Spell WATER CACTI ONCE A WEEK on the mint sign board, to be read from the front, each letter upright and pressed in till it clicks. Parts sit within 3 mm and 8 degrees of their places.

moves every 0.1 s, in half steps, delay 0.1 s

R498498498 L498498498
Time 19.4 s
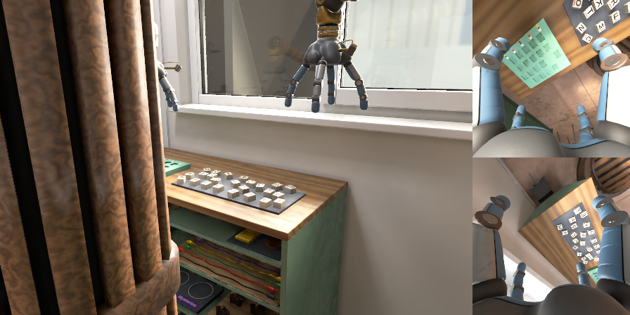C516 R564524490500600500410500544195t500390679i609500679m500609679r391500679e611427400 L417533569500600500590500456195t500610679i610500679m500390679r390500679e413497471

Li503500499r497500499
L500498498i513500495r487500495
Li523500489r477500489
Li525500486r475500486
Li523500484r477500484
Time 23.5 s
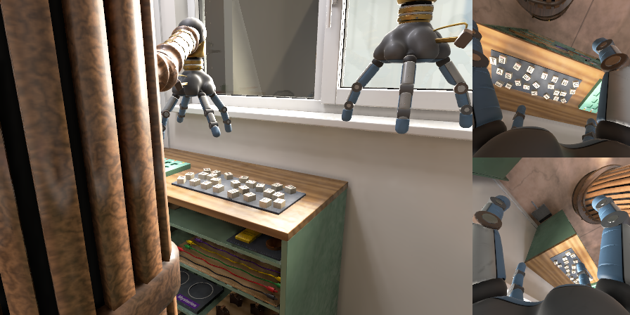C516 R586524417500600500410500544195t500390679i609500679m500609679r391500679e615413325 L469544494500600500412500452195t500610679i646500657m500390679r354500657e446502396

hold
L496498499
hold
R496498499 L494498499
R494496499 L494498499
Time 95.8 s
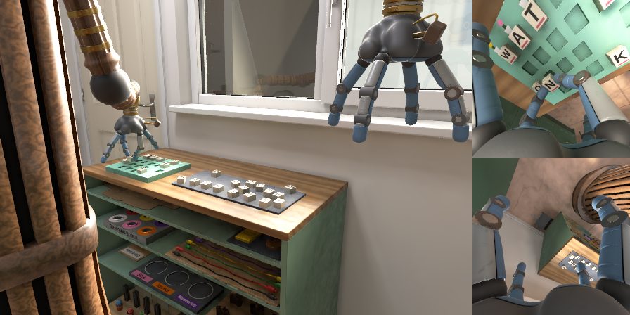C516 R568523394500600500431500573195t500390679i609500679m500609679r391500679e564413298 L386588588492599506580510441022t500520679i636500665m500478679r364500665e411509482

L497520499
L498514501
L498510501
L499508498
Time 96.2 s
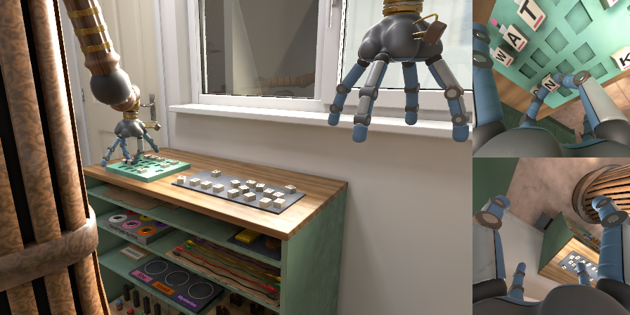C516 R568523394500600500431500573195t500390679i609500679m500609679r391500679e564413298 L385592588492599506580510441022t500520679i636500665m500478679r364500665e411509482

L499504498
hold
hold
Lt500499500m500503499
Lt500501500m500501500
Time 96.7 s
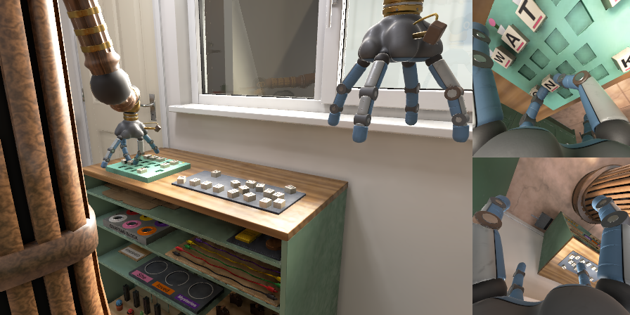C516 R568523394500600500431500573195t500390679i609500679m500609679r391500679e564413298 L385593588492599506580510441022t500519679i636500665m500478679r364500665e411509482

Lm500499500
Lt500502500m500498500
Lt500503500m500497500
Lt500504500m500496500
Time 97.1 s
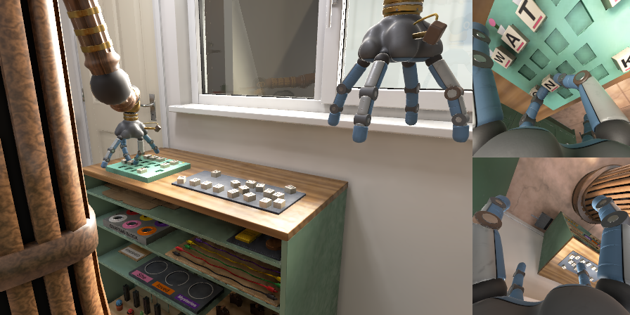C516 R568523394500600500431500573195t500390679i609500679m500609679r391500679e564413298 L386593588492599506580510441024t500520679i636500665m500477680r364500665e411509482

Lt500507500i504500497m500495500r496500497
Lt500507500i507500495m500494500r493500495
Li508500494r492500494
Lt500504501i506500495m500494501r494500495
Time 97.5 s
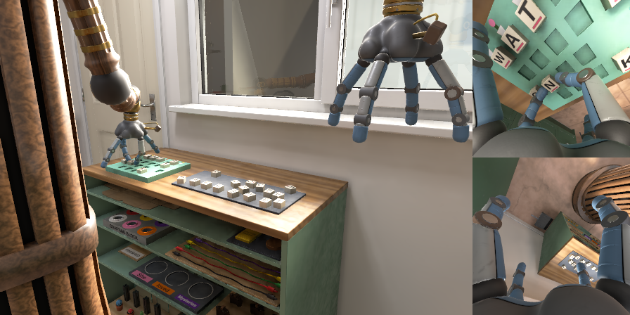C516 R568523394500600500431500573195t500390679i609500679m500609679r391500679e564413298 L386593588492599506580510441030t500525678i639500663m500475678r361500663e411509482

L496492502497500495500t500501501i503500497r496500497
L495476503490500485500t500498500m500494502
L501466497488508486500t500499500i502500498m500498501
L515466485493524492500t500498499i501500499m500503499r502500502
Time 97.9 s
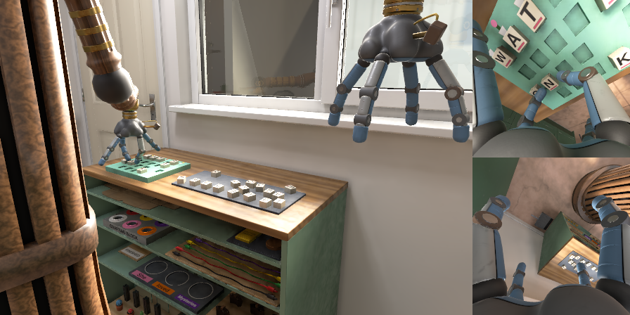C516 R568523394500600500431500573195t500390679i609500679m500609679r391500679e564413298 L386590588497600503581504441038t500528679i643500661m500471679r354500658e412508486

L532470471498542496500i500500499m500505499r504500503
L547472458500558500500t500498500i504500496m500504500r500500499
L557478450500570500500t500498499i503500497m500501499r500500499
L562488447499576498500t500499501i507500494m500500501r497500497
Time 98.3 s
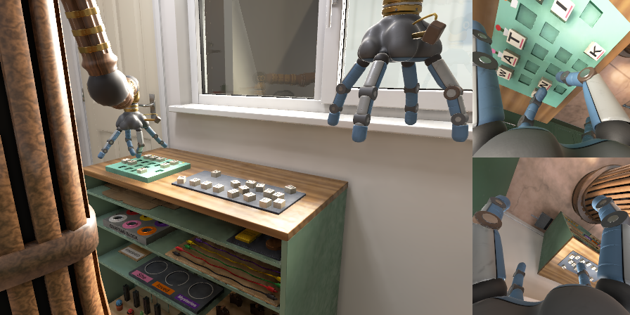C516 R568523394500600500431500573195t500390679i609500679m500609679r391500679e564413298 L393583582500600500559501419033t500526678i639500663m500474678r357500660e408510479

L564496446499580498500t500499499i505500496m500502499r499500500
L564500446499580498500t500499500i503500498r502500502
L564500446497580499500i503500497m500501500r499500500
L564500446497580499500t500501501
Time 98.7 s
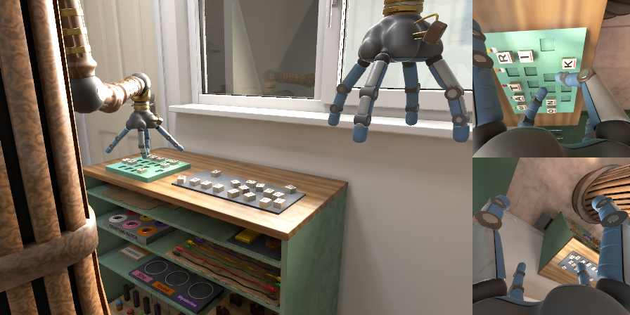C516 R568523394500600500431500573195t500390679i609500679m500609679r391500679e564413298 L407581570499600501503501400030t500524678i644500659m500475678r355500658e396513466

L564500446499580498500m500499501
L563500445499578498500i504500496
L563500445499578498500
L564500446497580499500e468498492
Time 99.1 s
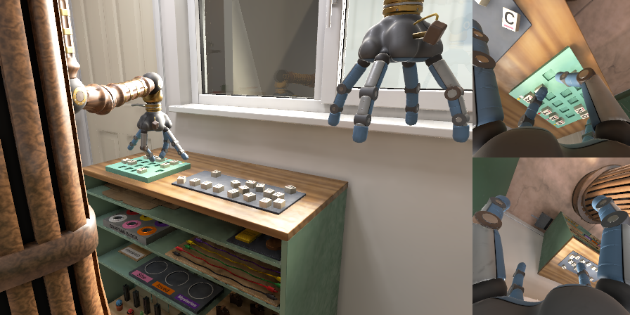C516 R568523394500600500431500573195t500390679i609500679m500609679r391500679e564413298 L422581558499600501444500417031t500525679i643500660m500475679r354500657e387513460

L562500447497578499500
L562500447498578496500
L559508449499574498500
L553518455499566498500
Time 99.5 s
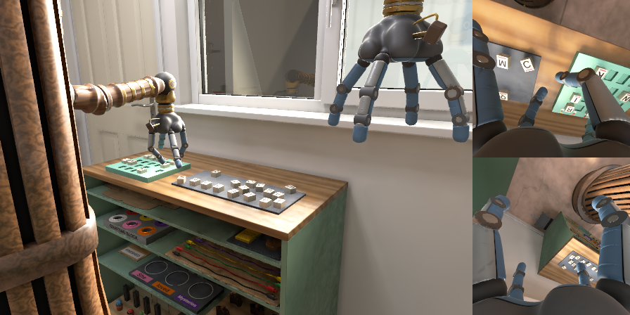C516 R568523394500600500431500573195t500390679i609500679m500609679r391500679e564413298 L436581546500600500406500465031t500525679i643500660m500475679r354500657e380513458

L540524464499552498500
L528526476499534498500
L515524485499518498500
L504518495499508498500
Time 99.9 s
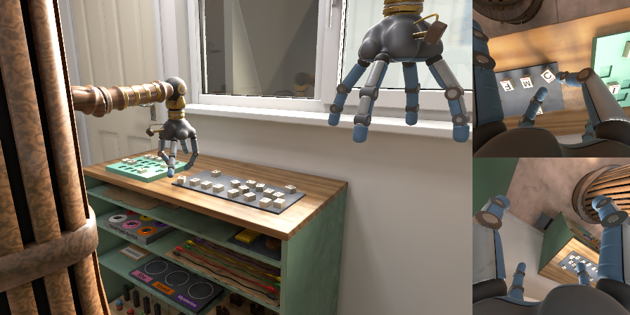C516 R569523394500600500431500573195t500390679i609500679m500609679r391500679e564413298 L446586538500600500400500505031t500525679i643500660m500475679r354500657e378512458

L497510499
hold
hold
hold
